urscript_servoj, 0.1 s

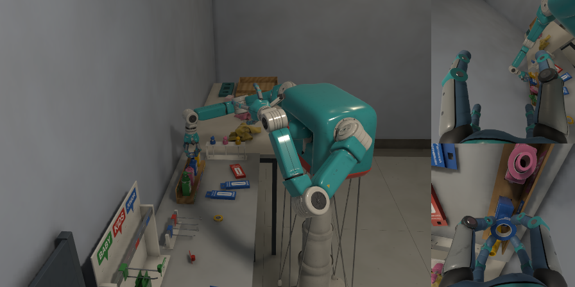R joints 39 58 -34 72 67 -89 62, 500 -484 972, 1 -1 -100, 65 -76 2, 38, tips 0 -25 123, 26 0 123, 0 26 123, -26 0 122. L joints 52 41 -7 125 -74 58 -110, 348 70 1419, 3 -100 -7, -97 -1 -22, 126, tips 0 73 123, 73 0 123, 0 -73 123, -73 0 123. Torso joints 588. Base. Camera 815 1456 1956, -20 -88 -43, -97 25 -5
servoj([0.6853, 1.0107, -0.5850, 1.2628, 1.1643, -1.5527, 1.0743]) # right
rq_move(179) # right
set_thumb([0.000, -0.025, 0.123]) # right
set_index([0.026, 0.000, 0.123]) # right
set_middle([0.000, 0.026, 0.123]) # right
set_ring([-0.026, 0.000, 0.122]) # right
servoj([0.9038, 0.7136, -0.1146, 2.1886, -1.2838, 1.0152, -1.9167]) # left
rq_move(0) # left
set_thumb([0.000, 0.073, 0.123]) # left
set_index([0.073, 0.000, 0.123]) # left
set_middle([0.000, -0.073, 0.123]) # left
set_ring([-0.073, 0.000, 0.123]) # left
set_torso([0.588])
set_base([0.000, 0.000, 0.0000])

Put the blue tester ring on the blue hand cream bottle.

servoj([0.6746, 0.9864, -0.5953, 1.2386, 1.1468, -1.5232, 1.0644]) # right
rq_move(210) # right
set_thumb([0.000, -0.021, 0.122]) # right
set_index([0.023, -0.001, 0.122]) # right
set_middle([0.001, 0.021, 0.121]) # right
set_ring([-0.022, -0.001, 0.121]) # right
set_base([0.000, 0.000, 0.0004])
